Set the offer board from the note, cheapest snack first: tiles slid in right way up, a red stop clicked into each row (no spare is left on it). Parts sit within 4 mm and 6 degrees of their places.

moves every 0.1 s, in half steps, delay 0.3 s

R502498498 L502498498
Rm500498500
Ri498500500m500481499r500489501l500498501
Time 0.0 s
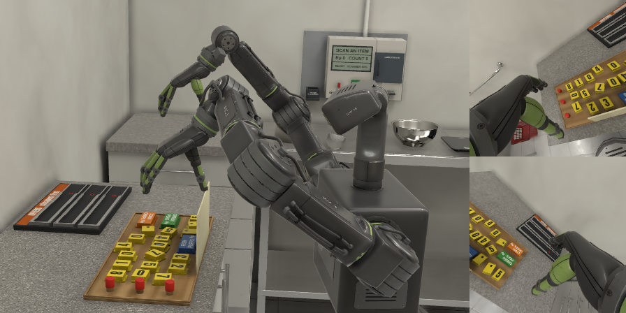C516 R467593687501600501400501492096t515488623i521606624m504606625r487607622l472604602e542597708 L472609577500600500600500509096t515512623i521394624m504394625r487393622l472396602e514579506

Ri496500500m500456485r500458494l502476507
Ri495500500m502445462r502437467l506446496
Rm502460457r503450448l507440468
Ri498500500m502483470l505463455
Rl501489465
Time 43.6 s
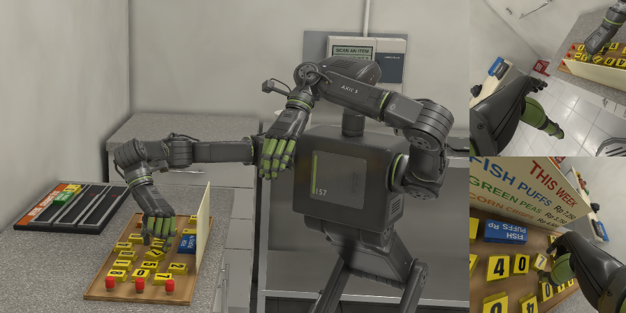C516 R458658613489598485580500440026t515518624i515576625m507543574r490540566l478539559e461625702 L528609616500600500554500584096t515512623i521394624m504394625r487393622l472396602e609579607

R504520501
R504520501
R502514500500502502500t500504500i500496500
R502506500
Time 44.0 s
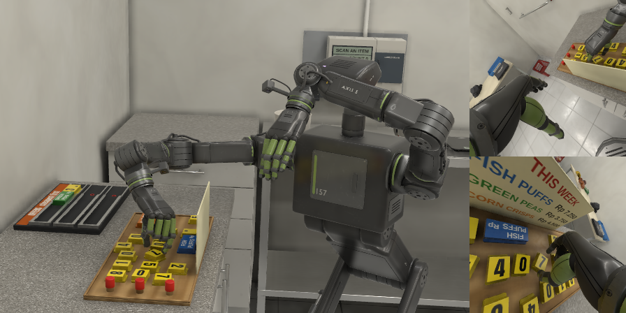C516 R458660613489598485579500439026t515518624i515576625m507543574r490540566l478539559e461625702 L528609616500600500554500584096t515512623i521394624m504394625r487393622l472396602e609579607

Rt500504500
Rt500503500i500496500
Rt500503500
R502494502t499499500i500501500
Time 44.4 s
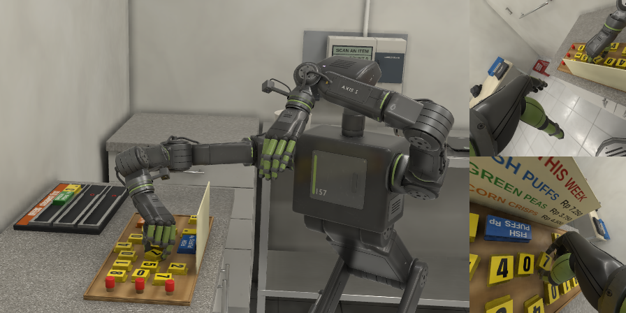C516 R458663612488598485579500438022t515521624i515573625m507543574r490540566l478539559e460627703 L528609616500600500554500584096t515512623i521394624m504394625r487393622l472396602e609579607

R502488502t500506499i501495499m500500499r500500499l500500499
R504478501t501512497i502488497m500500497r500500497l501500497
R503472504500502500500t501516496i502484496
R495470515500508500500m500500497r500500497l501501497e496484511
R485472531502518500500t501515496i502484496m500500497r500500497l501501497e490482534 Le500496500
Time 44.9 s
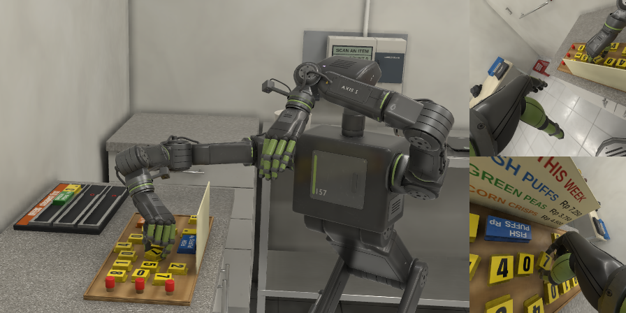C516 R458662613488598485579500438020t515523624i515571625m507543574r490540566l478539559e460627703 L528609616500600500554500584096t515512623i521394624m504394625r487393622l472396602e609579607

R469476556502532502500m500500497e485488564
R454482577500546502500m500500497r500500497l500500498e484492594
R445492595502556502500t501515497m500500497l500500498e489496610
R442494601502560502500m500500497r500501497l500500498
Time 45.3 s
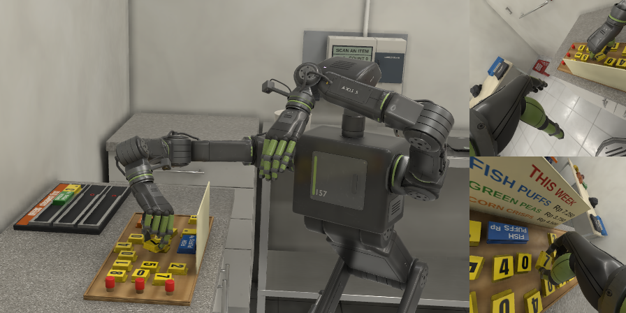C516 R457657615487598486576501435017t515525624i516570625m507543570r490540562l479539556e459624707 L528609616500600500554500584096t515512623i521394624m504394625r487393622l472396602e609579607

R441494602502562502500
R439498604504564501500m500501498r500501498l500501499
R439496604504564501500
R439496602504564499500
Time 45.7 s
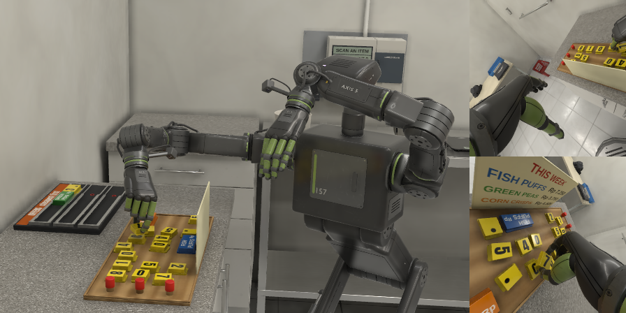C516 R445654633482598493547503412017t515524624i516570625m507543566r490540559l479540553e457622730 L528608616500600500554500584096t515512623i521394624m504394625r487393622l472396602e609578607

R437498602504564499500t502516496m500501499r499501499l500501499
R437498602504562499500
R437498602504562499500
R435496603504564499500
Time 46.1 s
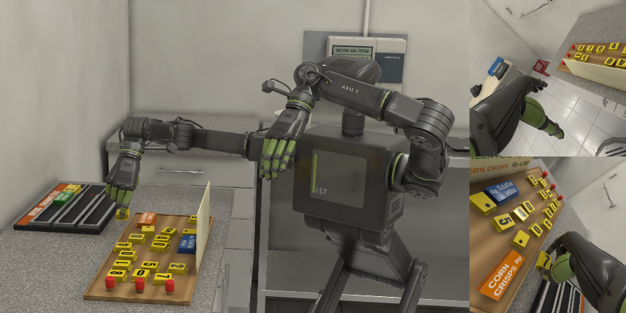C516 R429654659481598506494505400018t515524624i516570625m507544564r490541557l479541552e460623749 L528609616500600500554500584096t515512623i521394624m504394625r487393622l472396602e610578606

R435496605504564497500
R435498605504562497500
R435498605504562497500
R435496605504564497500
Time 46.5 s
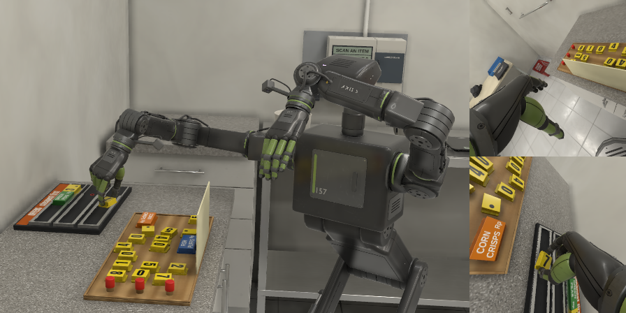C516 R416654679486598516454508412018t516524624i516570625m507545563r490542556l478542551e464624760 L528609616500600500554500584096t515512623i521394624m504394625r487393622l472396602e610578606

R433496605504564497500
R433498605504562497500
R436500600504560497500
R443504593502556498500
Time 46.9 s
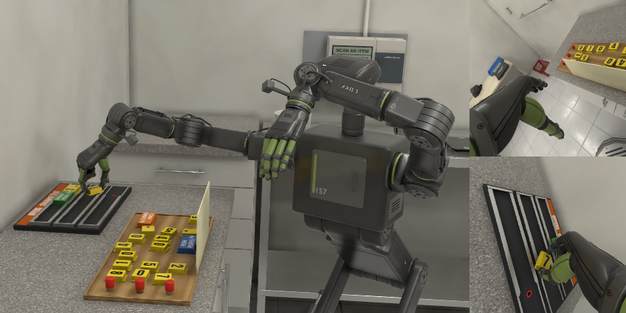C516 R401654703498598522418511444018t516524624i516570625m507545563r490542556l478542551e466625765 L528609616500600500554500584096t515512623i521394624m504394625r487393622l472396602e610578606

R456506573502544500500
R470506550502530500500
R484506525502516500500
R493506509
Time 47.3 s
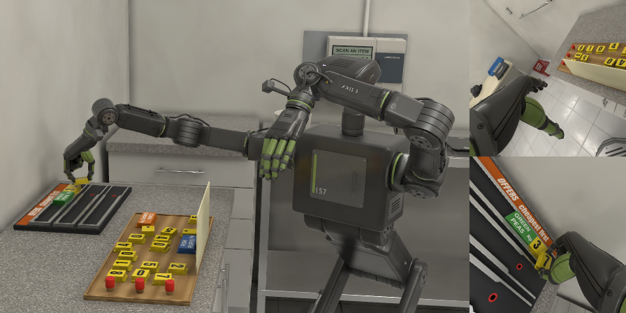C516 R387654726511597521402514488018t516524624i516570625m507545563r490542556l478542551e465624761 L528609616500600500554500584096t515512623i521394624m504394625r487393622l472396602e610578606

R500504502
R502502500500500502500
hold
hold
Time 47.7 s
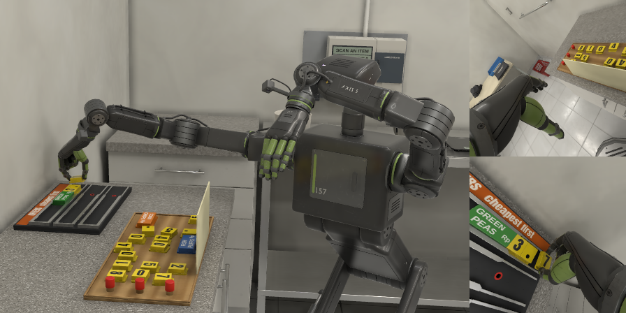C516 R381656736516597519401515508018t516524624i516570625m507545563r490542556l478542551e463624758 L528609616500600500554500584096t515512623i521394624m504394625r487393622l472396602e610578606

hold
R504502499
R506506499502500500500
R506506499
R501504496
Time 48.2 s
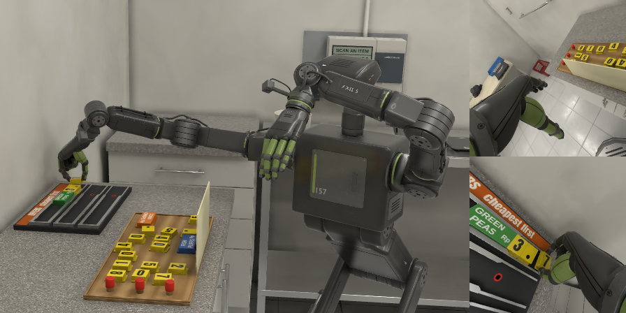C516 R380657736515597519401514508018t516524624i516570625m507545563r490542556l478542551e463624759 L528609616500600500554500584096t515512623i521394624m504394625r487393622l472396602e610578606

R497500492
R496498489501502504500
R501498484501502516500
R508502476501500528500t502516496i501486497r500501499
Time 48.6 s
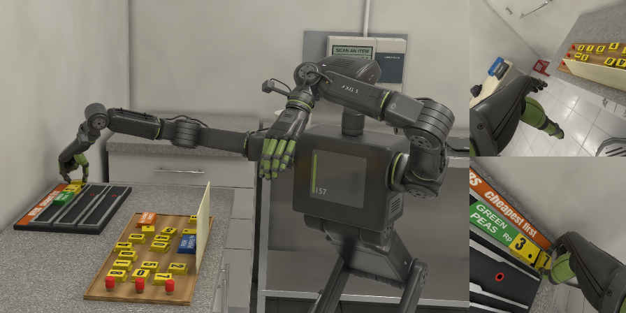C516 R381659736515597520401514509018t516524624i516570625m507545563r490542556l478542551e464625759 L528609616500600500554500584096t515512623i521394624m504394625r487393622l472396602e610578606

R507502468501498520500
R504500463t502512497i501489498
R503498469500500502500t500504499i501496499r500499500
R503496481t500498500i501500500
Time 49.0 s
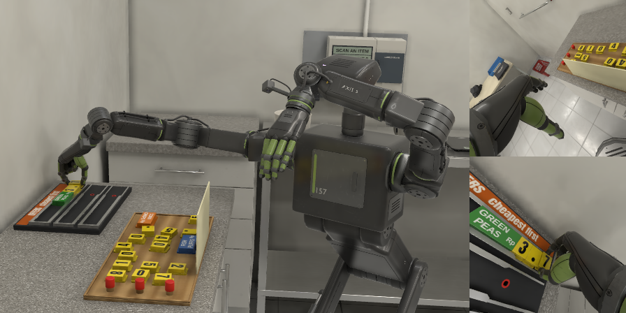C516 R380659733508598521401506509019t516524624i516569625m507545563r490542556l478542551e465625762 L528609616500600500554500584096t515512623i521394624m504394625r487393622l472396602e610578606

R503496493t499496500i500502500
Rt499496500i500503500
hold
Rt500497500i500501500m500499502r500499502l500499501
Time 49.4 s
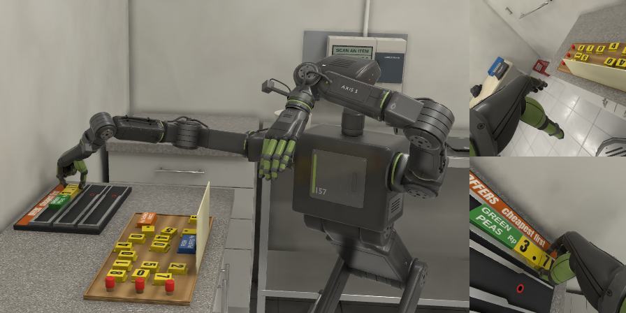C516 R380660725501598521400500509020t516523624i516571625m507545563r490542556l478542551e464626760 L528609616500600500554500584096t515512623i521394624m504394625r487393622l472396602e610578606

R502494500i500501500m500499505r500499506l501497503
R502484500t500499500i500501500m500500506r500499504l500498505
R504472499i500502500m500500506r500500503
R511454496i499501500m499500505r500500502l500500502
